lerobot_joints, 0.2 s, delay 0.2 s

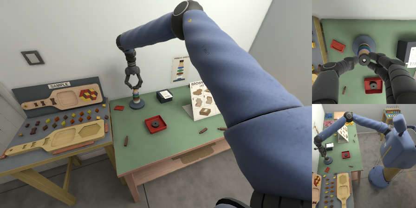R joints 112 9 -134 61 -64 37 -127, 1000 -114 194, 0 0 -100, 0 -100 0, 23, tips 0 -25 176, 15 20 177, -15 21 177. Torso joints 694. Base. Head -17 39. Camera 141 -29 701, 74 -23 -63, -30 -95 0
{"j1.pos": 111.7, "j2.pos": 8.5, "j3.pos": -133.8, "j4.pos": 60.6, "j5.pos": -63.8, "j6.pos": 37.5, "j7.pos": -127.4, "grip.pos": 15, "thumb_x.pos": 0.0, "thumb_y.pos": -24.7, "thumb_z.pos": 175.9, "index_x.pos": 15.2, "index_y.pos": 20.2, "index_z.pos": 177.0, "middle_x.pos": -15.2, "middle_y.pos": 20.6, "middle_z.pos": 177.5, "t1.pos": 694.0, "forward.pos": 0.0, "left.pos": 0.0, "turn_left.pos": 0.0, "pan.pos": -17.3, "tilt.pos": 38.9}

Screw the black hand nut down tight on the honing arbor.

{"j1.pos": 107.6, "j2.pos": 10.6, "j3.pos": -123.8, "j4.pos": 57.6, "j5.pos": -73.0, "j6.pos": 30.3, "j7.pos": -87.4, "grip.pos": 5, "thumb_x.pos": 0.0, "thumb_y.pos": -4.2, "thumb_z.pos": 168.5, "index_x.pos": 15.2, "index_y.pos": 6.4, "index_z.pos": 172.5, "middle_x.pos": -15.2, "middle_y.pos": 4.6, "middle_z.pos": 172.0, "t1.pos": 693.8, "forward.pos": 0.0, "left.pos": 0.0, "turn_left.pos": 0.0, "pan.pos": -17.3, "tilt.pos": 38.8}
